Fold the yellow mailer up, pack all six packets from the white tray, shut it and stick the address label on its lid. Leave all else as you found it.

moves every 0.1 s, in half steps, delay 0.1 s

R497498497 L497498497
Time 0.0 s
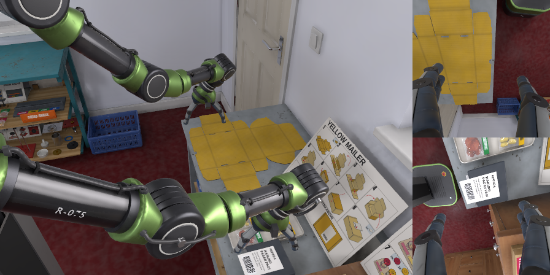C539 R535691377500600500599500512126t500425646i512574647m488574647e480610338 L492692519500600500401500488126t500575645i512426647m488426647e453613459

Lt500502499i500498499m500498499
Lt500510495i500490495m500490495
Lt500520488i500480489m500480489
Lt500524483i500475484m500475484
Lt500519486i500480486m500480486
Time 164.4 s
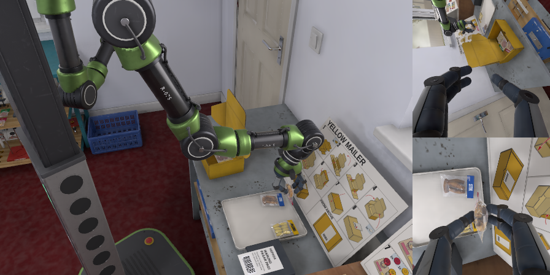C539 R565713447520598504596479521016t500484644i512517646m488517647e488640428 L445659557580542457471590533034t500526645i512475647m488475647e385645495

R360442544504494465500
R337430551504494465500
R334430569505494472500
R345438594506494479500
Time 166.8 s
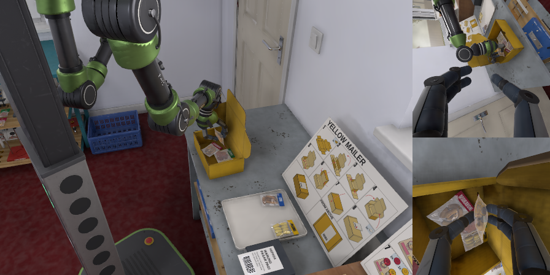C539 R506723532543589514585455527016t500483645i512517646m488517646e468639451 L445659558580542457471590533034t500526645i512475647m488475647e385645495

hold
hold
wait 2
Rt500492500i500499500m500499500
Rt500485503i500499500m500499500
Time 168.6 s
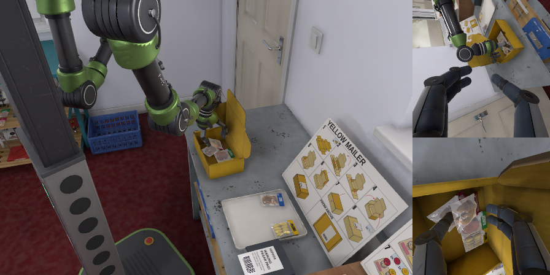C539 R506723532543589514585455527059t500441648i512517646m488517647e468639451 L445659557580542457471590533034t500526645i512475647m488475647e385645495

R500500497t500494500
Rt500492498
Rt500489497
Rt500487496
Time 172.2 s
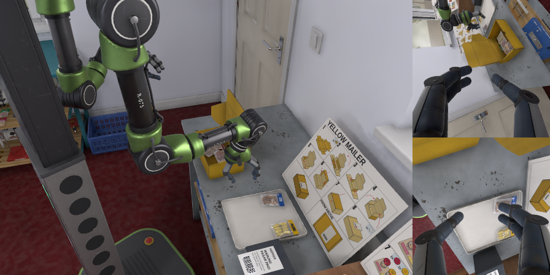C539 R533716460521598500598479507066t500457646i512540647m488540647e462645423 L445659557580542457471590533034t500526645i512475647m488475647e385645495

R653546450502516514500
R616532465502512509500
R565516477501506504500
R525504489
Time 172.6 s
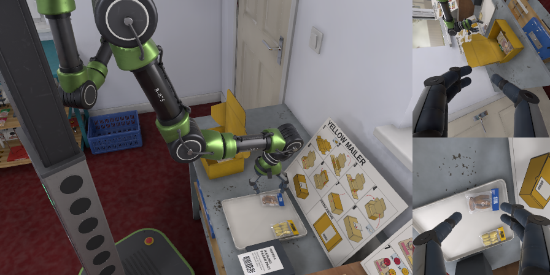C539 R553723454514599500599486500069t500456646i512542647m488543646e483641429 L445659557580542457471590533034t500526645i512475647m488475647e385645495

hold
hold
hold
L500500500
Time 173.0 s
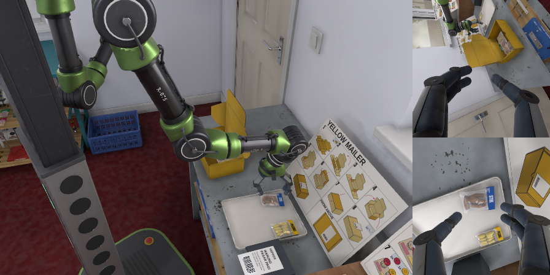C539 R553723453514599500599486500069t500456646i512542647m488543646e484641429 L445659557580542457471590533034t500526645i512475647m488475647e385645495

hold
R500500500
R500500500
hold
hold
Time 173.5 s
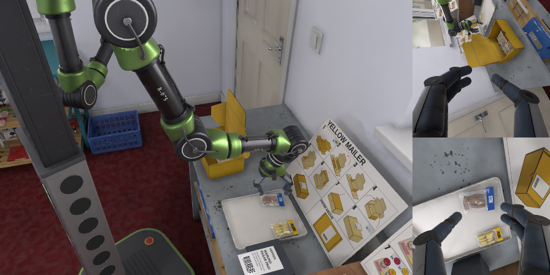C539 R554723453514599500599486500069t500456646i512542647m488543646e484641429 L445659557580542457471590533034t500526645i512475647m488475647e384645495

hold
R497510503501500507500
R495522507501498513500
R494530508500496518500
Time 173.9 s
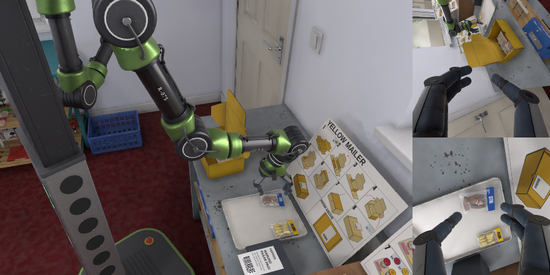C539 R553724454511599500599489501069t500456646i512542647m488543646e486640429 L445659557580542457471590533034t500526645i512475647m488475647e385645495

R495534510500496521500
R497540505499498520500
R497542503499498517500
R497538500
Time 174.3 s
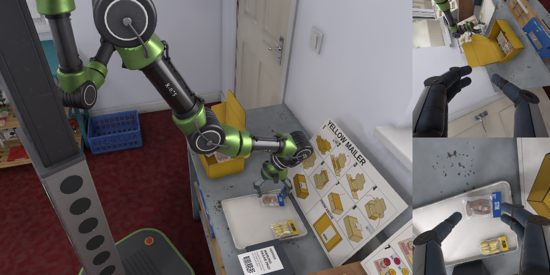C539 R553730455501600500600499502069t500456646i512542647m488543646e496636433 L445659557580542457471590533034t500526645i512475647m488475647e385645495

R497530500
R497520500501500502500
R497512500
hold
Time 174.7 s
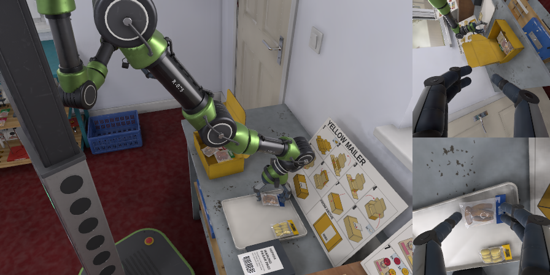C539 R553735455498600500600502503069t500456646i512542646m488543646e501633434 L445659557580542457471590533034t500526645i512475647m488475647e385645495

hold
hold
hold
Rt500508500i500492500m500491500
R499502498500500500500t500512500i500488500m500488500
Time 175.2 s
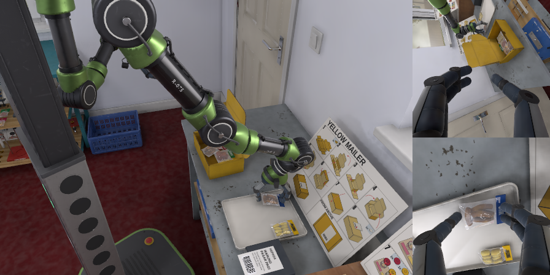C539 R553735455499600500600501502067t500457646i512541646m488542646e501633434 L445659557580542457471590533034t500526645i512475647m488475647e384645495

Rt500512499i500488500m500488500
R496502498500500500500t500499499i500488500m500488500
R496504498500500500500i500488500m500488500
R496504498500500500500t500499500i500489500m500488500
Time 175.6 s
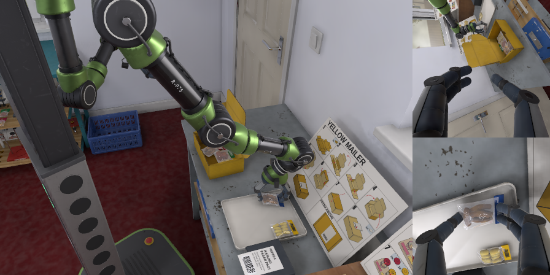C539 R553734455500600500600500502057t500459645i512533647m488533647e501633434 L445659557580542457471590533034t500526645i512475647m488475647e384645495

R493504498500500500500t500509499i500498499m500498499
Rt500516498i500495498m500495498
Rt500522496i500492497m500492497
Rm500490498
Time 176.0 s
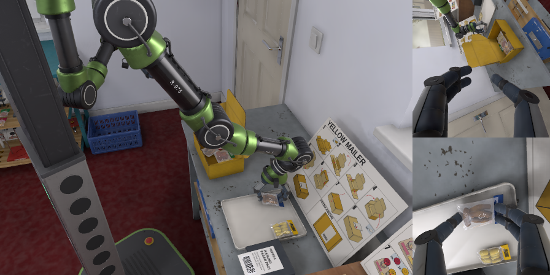C539 R553734455501600500600499503051t500463645i512530646m488531646e499634433 L445659557580542457471590533034t500526645i512475647m488475647e385645495

Rt500518497i500489498m500488498
Ri500488498
R500502497
R503488497500500500500
R506472498500500494500
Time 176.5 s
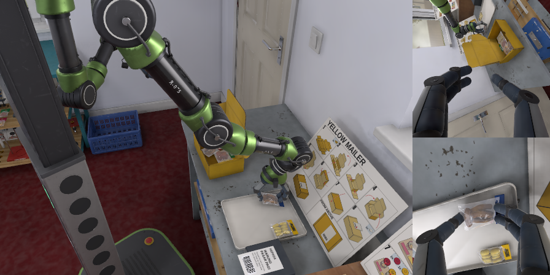C539 R553734455501600500600499503049t500465645i512530645m488531645e499634433 L445659557580542457471590533034t500526645i512475647m488475647e384645495

R511456498499500490500
R513450499501500486500t500515497i500486497m500486497
R517450498501500483500t500514497i500486497m500486497
R520454498500500482500i500486497m500487497
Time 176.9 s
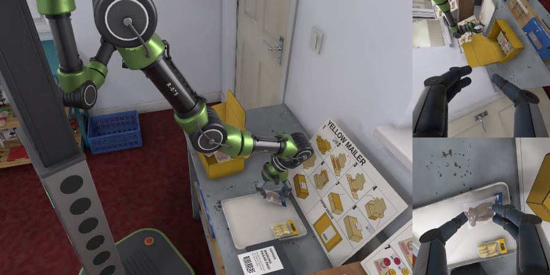C539 R555728455507600500600493503035t500473644i512525645m488525645e492638431 L445659557580542457471590533034t500526645i512475647m488475647e385645495

R526462499500500482500t500511498i500488498m500489498
R530468500500500484500t500510498i500491499m500492499
R533474501t500509498i500492499m500493499
R531478499m500493499
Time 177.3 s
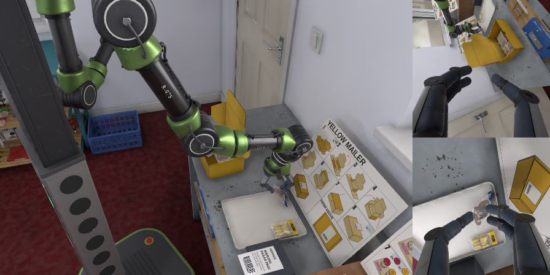C539 R559723455516599500599484503018t500481643i512516644m488516644e489639431 L445659557580542457471590533034t500526645i512475647m488475647e385645495

R524484497t500504500i500496500m500495500
Rt500502501i500498500m500498501
R504496499t500501501
Rt500498502i500501501m500501501
